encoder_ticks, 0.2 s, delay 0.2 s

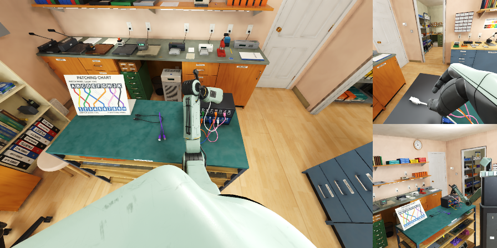R joints -61 35 103 -43 -102 88, 523 505 1098, 37 49 -79, 79 -61 0, 8, tips 20 37 148, 21 76 150, 8 52 89, -13 49 80. Torso joints 633. Base. Head 59 52. Camera 69 65 1606, 32 53 -79, 86 -51 0
1351,2448,3224,1556,884,3052,8,20,37,148,21,76,150,8,52,89,-13,49,80,633,0,0,2048,2719,2639

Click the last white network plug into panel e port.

1351,2461,3180,1557,904,3077,14,20,33,148,21,79,150,8,52,89,-13,49,80,633,0,0,2048,2719,2639
